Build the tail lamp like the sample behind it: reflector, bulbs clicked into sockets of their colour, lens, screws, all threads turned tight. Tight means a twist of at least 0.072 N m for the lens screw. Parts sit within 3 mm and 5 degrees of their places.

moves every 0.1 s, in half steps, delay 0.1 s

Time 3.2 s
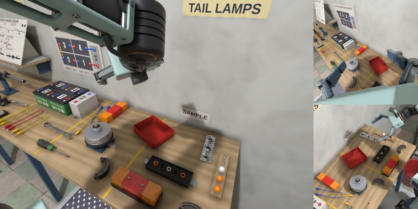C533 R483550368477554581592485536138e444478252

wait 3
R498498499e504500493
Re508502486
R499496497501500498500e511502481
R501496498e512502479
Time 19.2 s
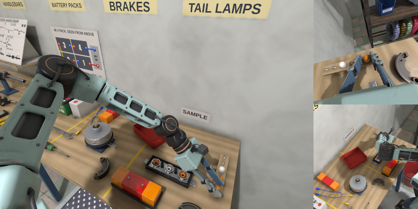C533 R557641333565568465453500412034e438545350

hold
hold
R500500500500500500466
hold
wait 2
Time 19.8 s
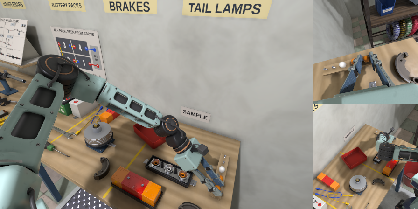C533 R557641333565568466453500412021e438545350

hold
hold
R499490502
R496470502e485484494
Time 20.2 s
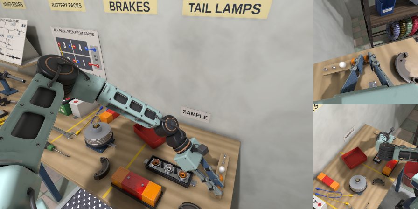C533 R557641333565568465453500412020e438545350

R486450508
R473434515
R457428519
R443428527
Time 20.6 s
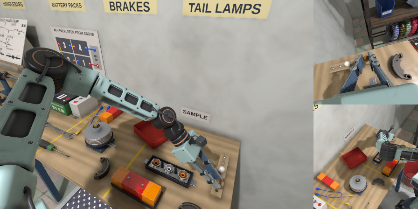C533 R553630336565568466453500412020e430537346

R429450535e426488472
R422490540e427514479
R427526539e440532489
R442548529e460540498
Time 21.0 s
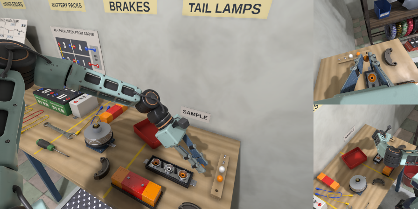C533 R537622344565568466453501412020e416537341

R459554520e476538502
R469552517
R480542511
R491532504
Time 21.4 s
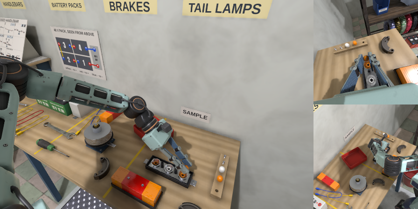C533 R528633348565568465453500412020e411545341

R497522501
hold
hold
hold
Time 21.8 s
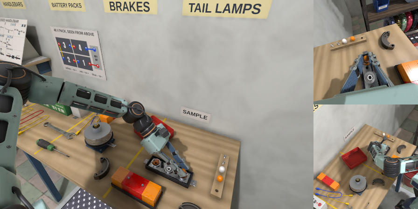C533 R528637348565568466453500412020e412546342

hold
R501502503
R501506505
R501510505
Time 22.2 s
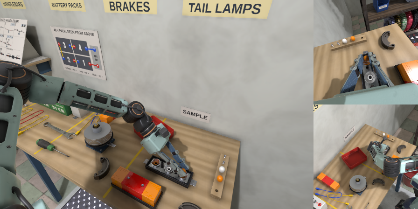C533 R528638349565568466453500412020e412547342

R501510503
R500510500
R500510500
hold
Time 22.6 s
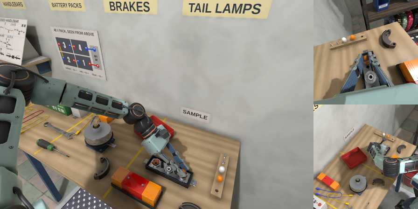C533 R528640349565568466453500412020e413548343

hold
hold
R500510500
R498520499
R498526499
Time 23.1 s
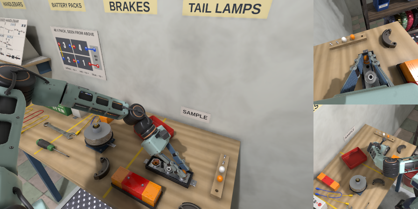C533 R528640349565568466453501412020e413549343

R498532499
R498532499
hold
R500522500e507504504
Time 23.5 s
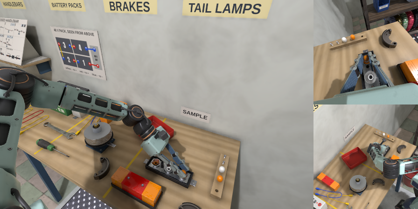C533 R528641349566566466453501412020e412550343

R500510500e502498501
R498502499e504490500
R498496499
R498494499
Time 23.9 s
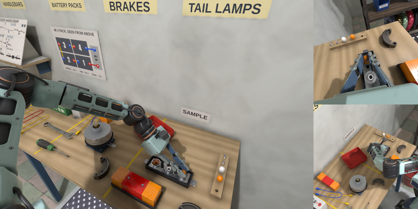C533 R528641349565568466453501412020e412549343

hold
hold
R498494499500500500514
hold
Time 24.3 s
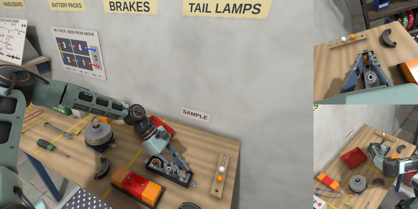C533 R528640349565568466453501412024e412549343

hold
hold
R502492501
R502474501
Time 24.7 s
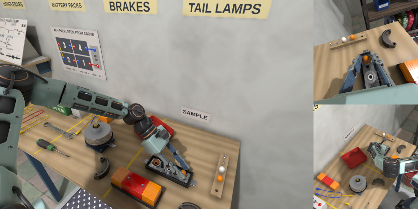C533 R528639349565568466453501412034e412548342

R515464497
R539468492
R566480489
R586492487e564500525
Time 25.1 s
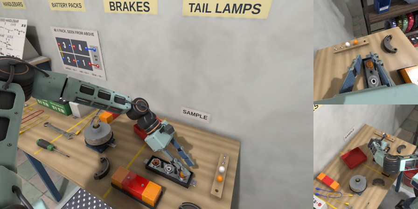C533 R536633348565568466453501412034e418543344

R593498486
R590500487
R580502488
R569508489
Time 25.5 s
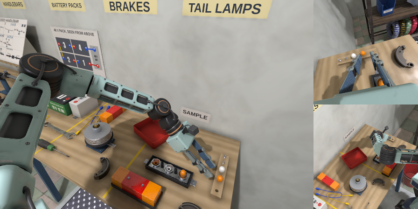C533 R555633345564568465452500412034e434544349

R551520492
R527532497
R510536499
R502528501
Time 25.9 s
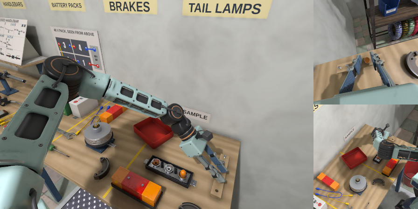C533 R562638344565568466453500412034e442548351

R498518499e495522504
Re496514502
hold
R500500500
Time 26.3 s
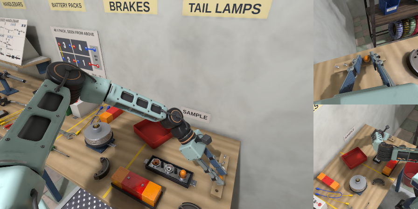C533 R562641344565568466453501412034e441550352

hold
R500500500498500499466
R500500500
hold
hold
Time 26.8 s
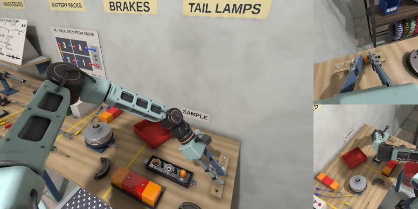C533 R562641344565568465453500412021e441551352

hold
hold
R497488501
R494468503
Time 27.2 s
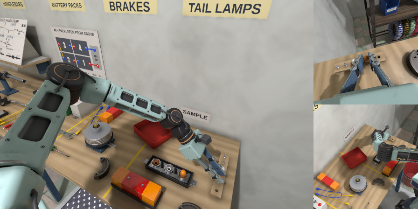C533 R562641344565568465453500412020e441550351

R483448506
R466432511
R446432518500500500500
R424444524
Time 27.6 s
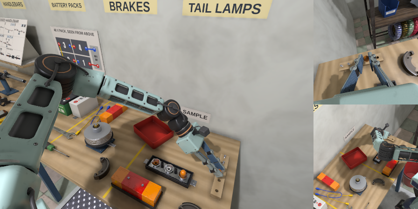C533 R557629345565568466453501412020e433540348

R407464530e415488472
R396486533e412506473
R393498533e417512471
R392502535e426508469
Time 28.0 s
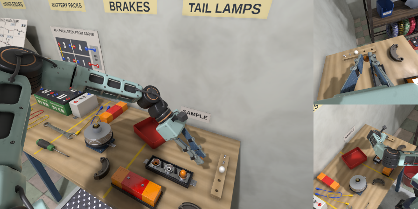C533 R536622352565568466453501412020e415539341

R394502536e431510467
R395504534499500502500e437514469
R407516530
R426536525
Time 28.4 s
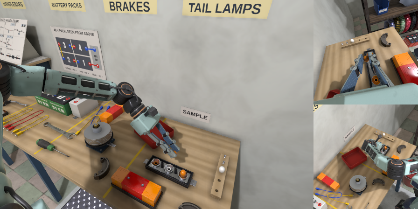C533 R513623359565568466454501411020e401542334

R445548519
R461550512
R474544508
R489536503e497528505
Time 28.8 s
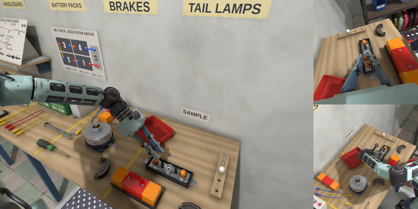C533 R502632363565567466453500412020e397548333

R497524501e498520503
Re501506503
hold
hold
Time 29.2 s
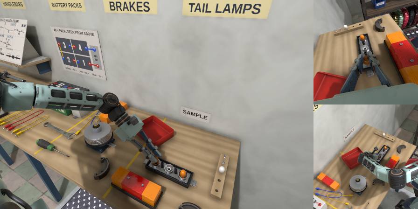C533 R501636363565568466453500412020e397550334

hold
R502504501
R502510501
R502512501
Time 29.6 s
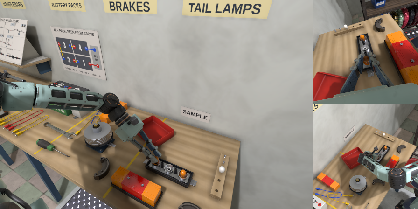C533 R502637363565568466453500412020e397551334

R500512500
R500510500
R502512501
hold
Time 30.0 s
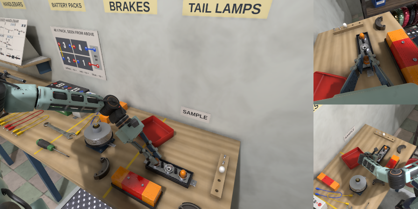C533 R502640363565568466453500412020e398552335

hold
R500512500
R500522500
R500528500
R502534501
